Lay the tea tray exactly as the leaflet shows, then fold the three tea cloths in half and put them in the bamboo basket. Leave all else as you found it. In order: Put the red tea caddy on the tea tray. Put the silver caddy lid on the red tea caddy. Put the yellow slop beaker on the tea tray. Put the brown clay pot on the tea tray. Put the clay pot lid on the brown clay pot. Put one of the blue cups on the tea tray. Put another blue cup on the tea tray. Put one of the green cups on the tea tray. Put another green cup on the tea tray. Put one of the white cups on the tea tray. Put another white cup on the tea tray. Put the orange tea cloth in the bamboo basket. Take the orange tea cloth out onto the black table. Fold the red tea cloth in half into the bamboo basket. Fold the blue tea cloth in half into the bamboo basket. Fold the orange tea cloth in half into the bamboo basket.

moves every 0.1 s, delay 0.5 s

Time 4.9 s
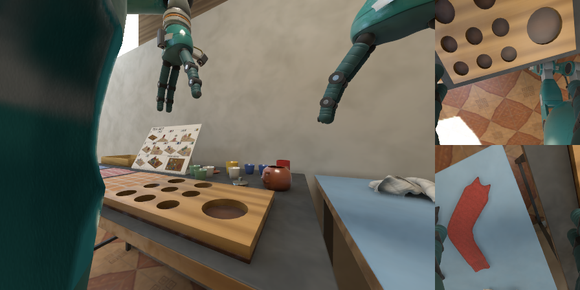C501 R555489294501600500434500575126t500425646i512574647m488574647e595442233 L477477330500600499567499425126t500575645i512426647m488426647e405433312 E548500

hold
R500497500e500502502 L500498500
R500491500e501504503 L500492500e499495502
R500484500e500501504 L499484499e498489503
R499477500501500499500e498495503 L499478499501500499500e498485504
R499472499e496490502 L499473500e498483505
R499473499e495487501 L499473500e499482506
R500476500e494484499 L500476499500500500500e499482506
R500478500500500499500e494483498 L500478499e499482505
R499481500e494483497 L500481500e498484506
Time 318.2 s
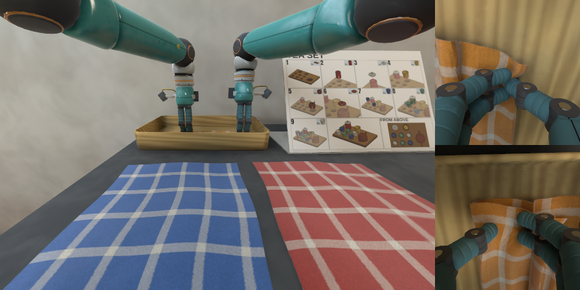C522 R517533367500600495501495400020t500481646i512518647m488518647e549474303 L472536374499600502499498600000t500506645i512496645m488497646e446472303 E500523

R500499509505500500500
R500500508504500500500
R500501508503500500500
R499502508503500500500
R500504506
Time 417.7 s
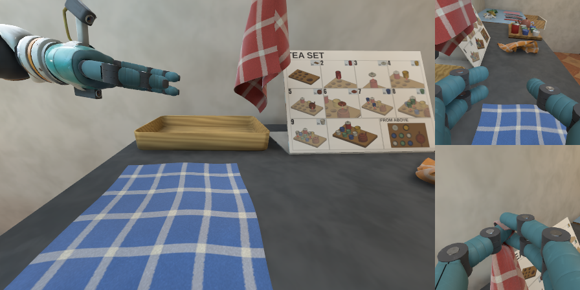C523 R522431337564500576576502436000t500496645i512500647m488503647e549401272 L479501311599517500501496400040t500529645i512472646m488472647e372498254 E500523

R499502495495501513500
R499502495494502514500
R500502495494502515500
R500503495493502516500
R500503495493502517500m500492496
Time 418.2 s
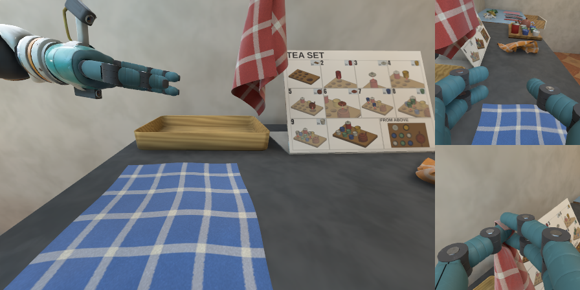C522 R519429337564517575574511434000t500496645i512501647m488503647e550397273 L477497312599517501501496400040t500529645i512472646m488472647e370495256 E500523

R500502495493502517500
R500502494493501517500
R500503494494501517500
R500503494493502516500e516501499
R501503494493502516500e516501498
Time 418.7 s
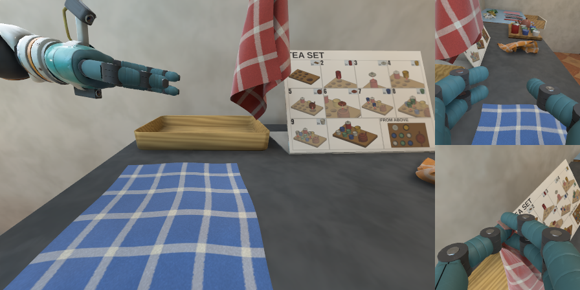C522 R519431334557544569567524429000t500496645i512501647m488503646e557397274 L477497312599517501501496400040t500529645i512472646m488472647e370495256 E500523

R500502493493502517500
R501502493494504516500
R500502494495509513500
R499503495495513510500
R498503495495514509500
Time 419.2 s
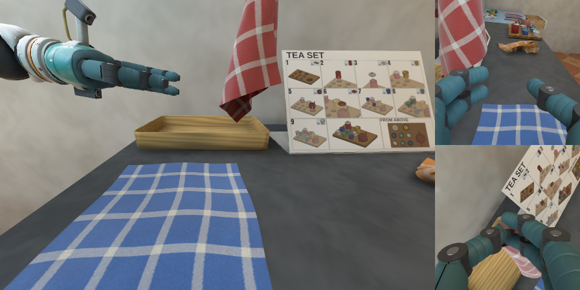C522 R519433331541568560555534424000t500496645i512502648m488503646e566398274 L477497312599517501501496400040t500529645i512472646m488472647e370495256 E500523

R499503495495515509500
R500502494495515509500
R500502494495515509500
R500502494495515509500e499499500
R500502495495515509500
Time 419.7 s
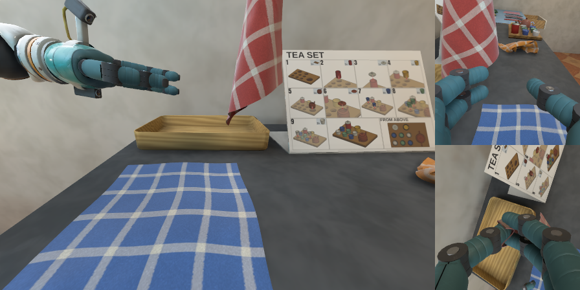C522 R518435327533582546532537413000t500496645i512503648m488503646e568400276 L477497312599517501501496400040t500529645i512472646m488472647e370494256 E500523

R500502494495515509500
R500503494495515509500
R500501494496515509500
R500501494495515509500
R500502494495515509500
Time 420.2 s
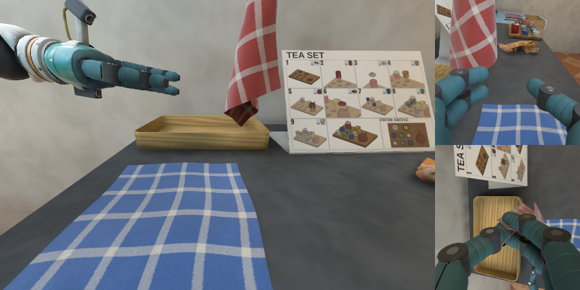C522 R518436324528591529499531405000t500496645i512503648m488502646e567400276 L477497312599517501501496400040t500529645i512472646m488472647e370494256 E500523

R501502495495515509500e507501499
R501502496495515509500
R500501496495515509500
R500501496495515509500
R501501496496515509500
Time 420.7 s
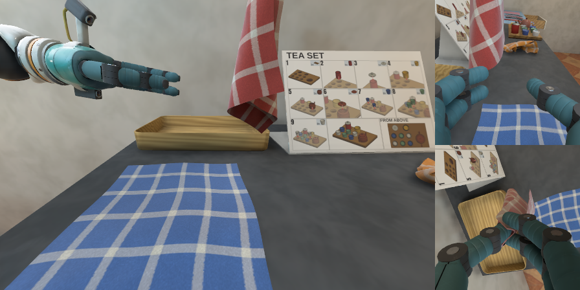C523 R520442318518597514467519408000t500496645i512503648m488502646e572406276 L479501311599517500501496400040t500529645i512472646m488472647e372498254 E500523

R501501497497516507500
R500501497498517504500e504498496
R499501498499518501500
R500501498500518500500
R500501498500518500500
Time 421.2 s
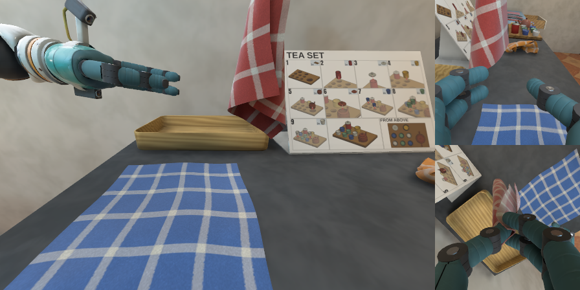C523 R520442315503600502440504420000t500496645i512503648m488502646e577407276 L479501311599517500501496400040t500529645i512472646m488472647e372498254 E500523

R501501498500518500500
R500500498500518500500e500494495
R499500499500518500500
R499500499501518500500
R500501500500518500500e501504502
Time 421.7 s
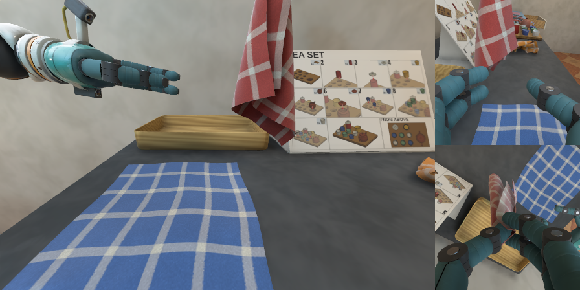C522 R518439316500600500417500445000t500496645i512503648m488502646e576402276 L477497312599517501501496400040t500529645i512472646m488472647e370494256 E500523

R501500500500518500500
R501501500500518500500
R500499499500518500500
R500500499500518500500
R499500500500518500500e501502503
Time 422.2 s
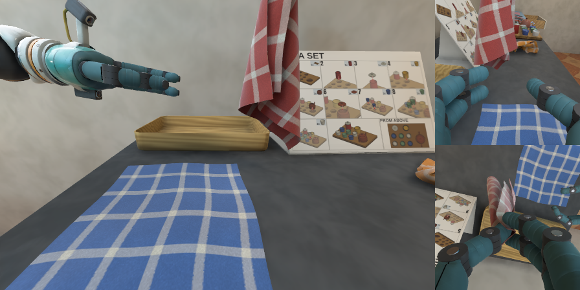C523 R520443313500600500403500477000t500496645i512503648m488502646e578405272 L479501311599517500501496400040t500529645i512472646m488472647e372499254 E500523

R500500500500518500500
R500500500500518500500
R500500500500518500500
R500499500500517500500
R500500500500517500500e500503503
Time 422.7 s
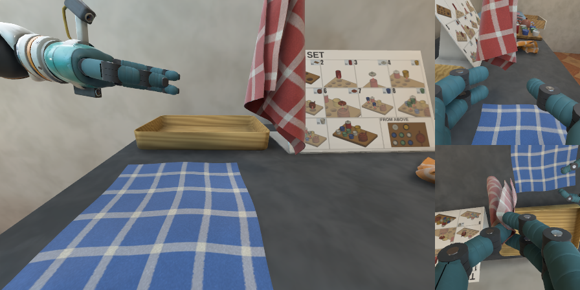C522 R517439315500600500401500511000t500496645i512503648m488502646e576401275 L477497312599517501501496400040t500529645i512472646m488472647e370494256 E500523

R500500500500517500500
R500501500500516500500
R500499500500514500500
R500500500500513500500
R500500500500512500500
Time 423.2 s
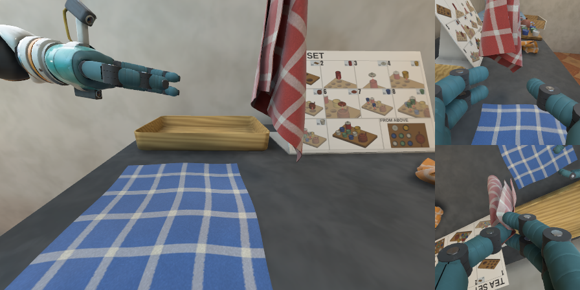C523 R520443313500600500410500544000t500496645i512503648m488502646e579405272 L479501310599517500501496400040t500529645i512472646m488472647e372498254 E500523

R500500500500511500500
R500500500500510500500e501503503
R500500500500509500500
R500500500500508500500
R500500500500507500500
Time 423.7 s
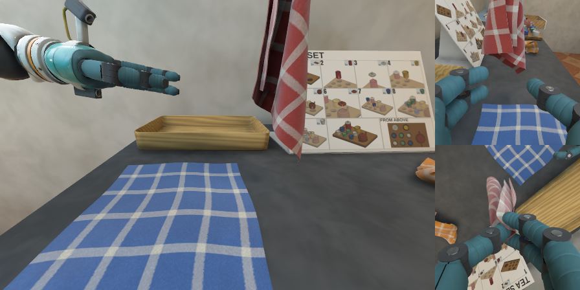C522 R517439315500600500425500566000t500496645i512503648m488502646e576401274 L477497312599517501501496400040t500529645i512472646m488472647e370495256 E500523

R500500500500506500500
R500500500500505500500
R500500500500504500500
hold
R500500500500501500500
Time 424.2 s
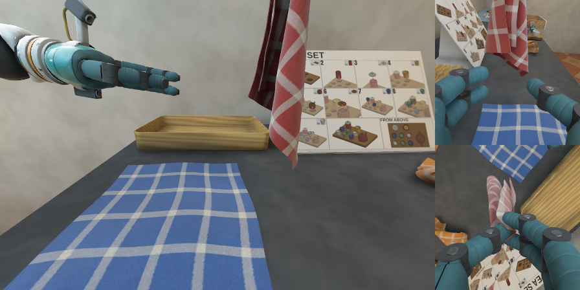C522 R517440315500600500437500578000t500496645i512503648m488502646e576401275 L477497312599517501501496400040t500529645i512472646m488472647e370495256 E500523

hold
hold
R500500500500501500500 L502500500t500492500i500508500m500509499
R500500500500502500500 L503499500500499501500t500489500i500512500m500513499
R500500500500504500500 L505499500500498501500t500489500i500512500m500512500
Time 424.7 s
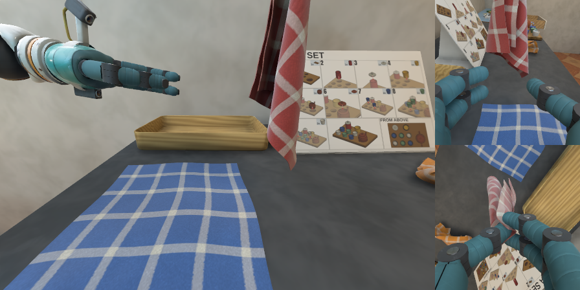C523 R520443313500600500443500582000t500496645i512503648m488502646e578405272 L479501311599517500501496400040t500529645i512472646m488472647e372498254 E500523

R500500500500505500500 L506499500500497501500t500497499i500503499m500503499
R500500500500505500500 L508498500500496501500t500488496i500509497m500509497
R500500500500506500500 L510498501501496501500t500498499i500502499m500502499
R500500500500507500500 L511498501501495502500t500489497i500509498m500509498
R500500500500508500500e500502502 L512497501500495502500t500503503i500499502m500498502
R500499500500509500500 L512498501500495502500t500497500i500502500m500502500
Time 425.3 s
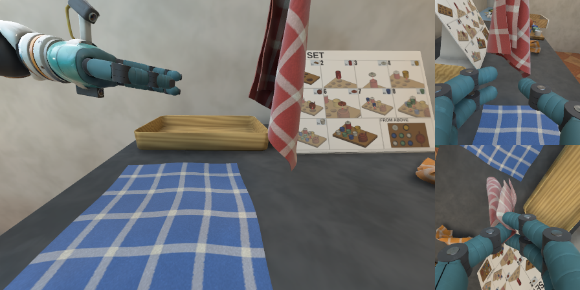C523 R520443313500600500447500585000t500496645i512503648m488502646e578405272 L481501311598518503504496400019t500519645i512483646m488483646e372497255 E500523

R500500500500509500500e501503503 L513498501500494502500t500505503i500496502m500496502
R500500500500508500500 L513497501501494502500t500503501
R501500500500508500500 L512497501501494502500
R500500500500509500500 L513498501500494502500
R500500500500509500500 L512498501500494501500
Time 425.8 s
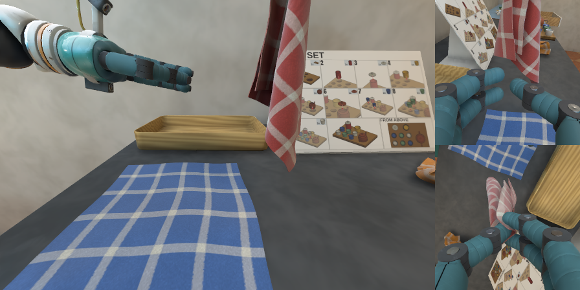C522 R517440315500600500459500591000t500496645i512503648m488502646e576401274 L485496313597521512513497401009t500513644i512487646m488487646e370489259 E500523

R500500500500508500500 L510499502500494502500e504476512
R500500500500507500500 L510498501501495502500e505481511
R500500500500507500500 L511497500501496501500e506493510
R500500500500507500500 L511498500500497501500e507507508
R500500500500507500500 L510500503500497500500e507515507
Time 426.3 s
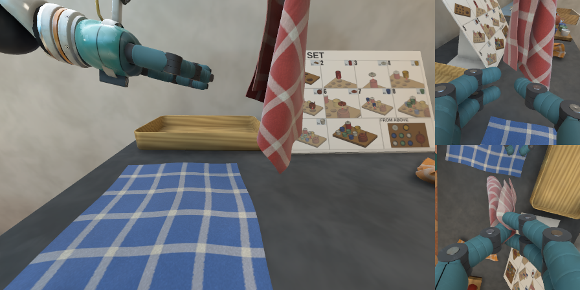C523 R520443313500600500475500597000t500496645i512503648m488502646e578405273 L495498312594524523524499403014t500516645i512485647m488485647e373480264 E500523

R499499500500506500500 L509501504500498500500e507514507
R500500500500506500500e501503503 L508502503e507511506
R500499499500505500500 L507501502
R500500500500504500500 L506502502
R500501500500504500500 L505502502
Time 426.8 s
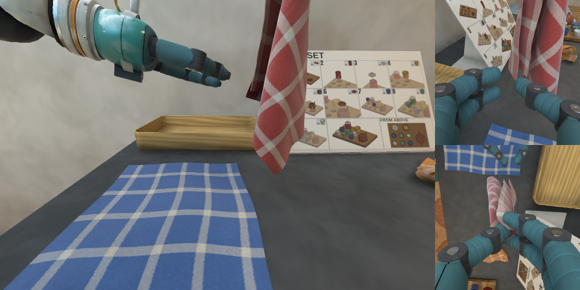C523 R520443313500600500488500599000t500496645i512503648m488502646e578404272 L501497313592526530531500405014t500516645i512485647m488485647e376479269 E500523

R500500500500504500500 L504501502
L503501501
R500500500500501500500 L502501500
hold
L500500500
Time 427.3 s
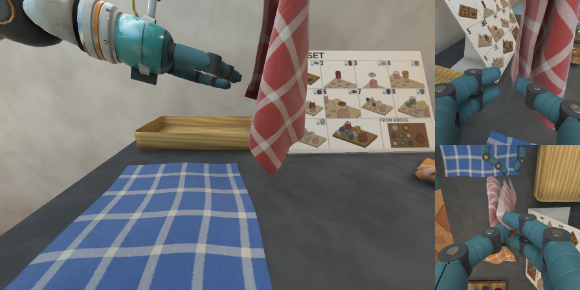C523 R520443313500600500498500600000t500496645i512503648m488502646e578405272 L504498314592526530531500405014t500516645i512485647m488485647e380484272 E500523

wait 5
L502500501
L504501502
L506502502
L508503502
L510503503
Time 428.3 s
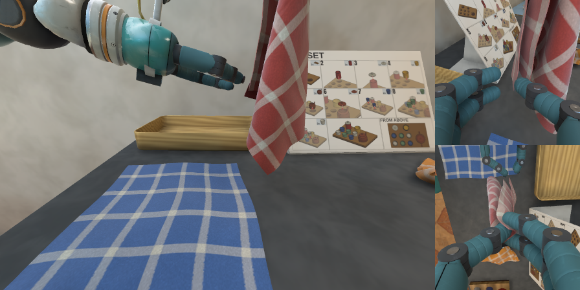C523 R520443313500600500500500600000t500496645i512503648m488502646e578405272 L505499314592526530531500405014t500516645i512485647m488485647e380485273 E500523

L510503504
L510502504
L509502503
L507502502
L506502502
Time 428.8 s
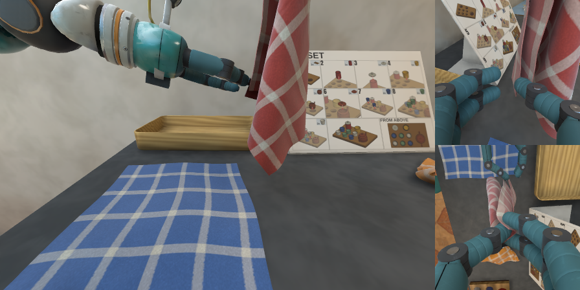C523 R520443313500600500500500600000t500496645i512503648m488502646e578405272 L509500315592526530531500405014t500516645i512485647m488485647e384488275 E500523

L505502502
L504501501
hold
hold
hold
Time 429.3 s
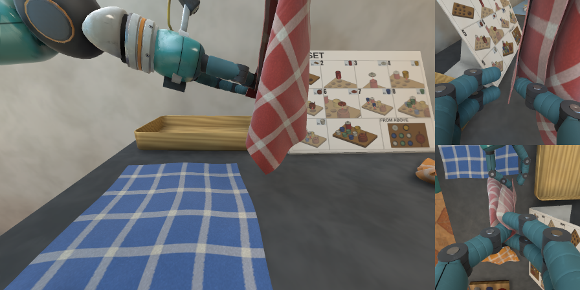C523 R520443313500600500500500600000t500496645i512503648m488502646e578405272 L514501317592526530531500405014t500516645i512485647m488485647e388492278 E500523

Lt500495500i500505500m500505500
hold
Lt500495500i500505500m500505500
Lt500495500i500505500m500505500
Lt500495500i500505500m500505500
Lt500495500i500505500m500505500
Lt500495500i500506500m500506500
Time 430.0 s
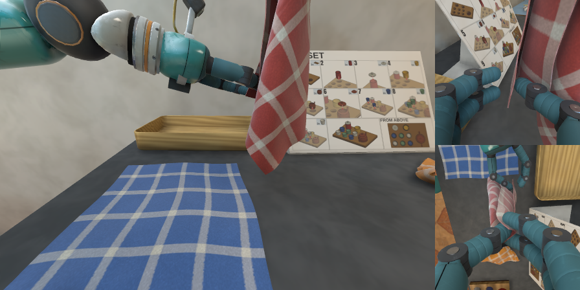C523 R520443313500600500500500600000t500496645i512503648m488502646e578405272 L515501317592526530531500405010t500514645i512487647m488487647e389493279 E500523

Lt500495500i500506500m500506500
Lt500494499i500507499m500507499
Lt500494497i500506497m500506497
Lt500488495i500510496m500510496
Lt500485493i500512494m500512494
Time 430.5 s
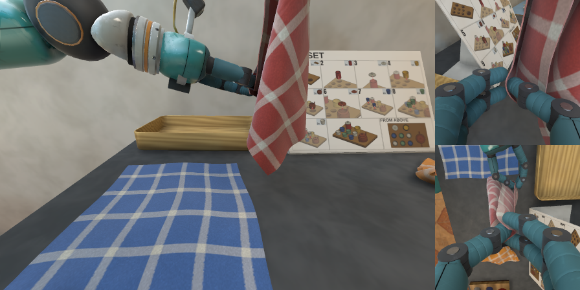C523 R520443313500600500500500600000t500496645i512503648m488502646e578405272 L515501317592526530531500405000t500508646i512493647m488493647e389493279 E500523

hold
hold
hold
hold
hold
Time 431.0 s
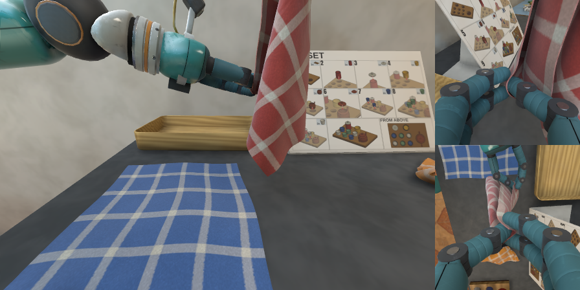C523 R520443313500600500500500600000t500496645i512503648m488502646e578405272 L515501317592526530531500405000t500506646i512495648m488496648e389493279 E500523

hold
hold
hold
hold
hold
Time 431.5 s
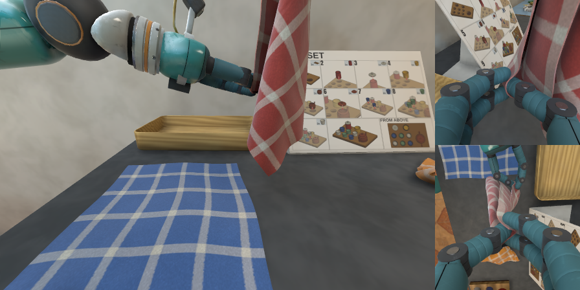C523 R520443313500600500500500600000t500496645i512503648m488502646e578405272 L515501317592526530531500405000t500505646i512495648m488496647e389493279 E500523

hold
R500500500500499500500 L499500501
R500500501500497500500 L497499501499500501500
R500500501500495500500 L495499501499501502500
R500500501500494500500 L494498500499501502500
R500500501500493500500 L494497501499500502500
R500500501500492500500 L493497501499501503500
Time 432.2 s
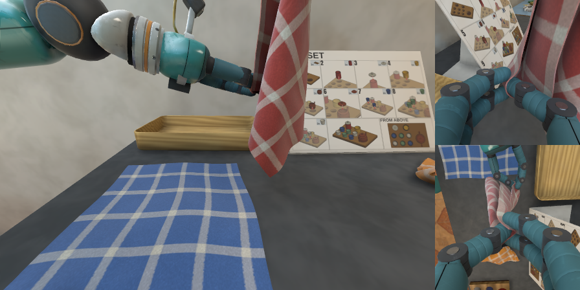C523 R520443313500600500500500600000t500496645i512503648m488502646e578405272 L515501317592526530531500405000t500505646i512495648m488496647e389492279 E500523

R500500501500492500500 L493497500499501504500
R500500501500491500500 L492497501499501504500
R500500501500490500500 L492497501499501504500
R500500502500490500500 L491496501499501504500
R500500502500489500500 L490496501499501504500e494478498
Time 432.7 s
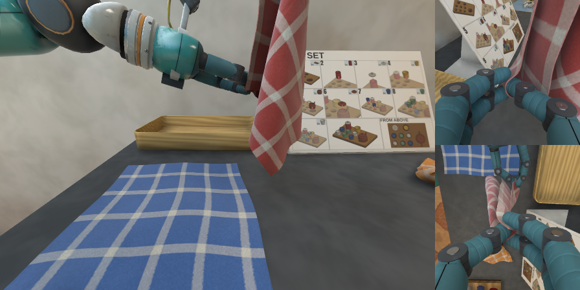C523 R520443314500600500488500599000t500496645i512503648m488502646e579406273 L512500318591530529530499405000t500505646i512495648m488496647e386485279 E500523

R500500501500488500500 L490495501498501505500e495478498
R500500501500488500500 L490494501498502505500
R500500502500487500500 L490494501499502505500
R500500502500486500500 L489495502499501506500
R500500502500486500500 L489493502498501506500
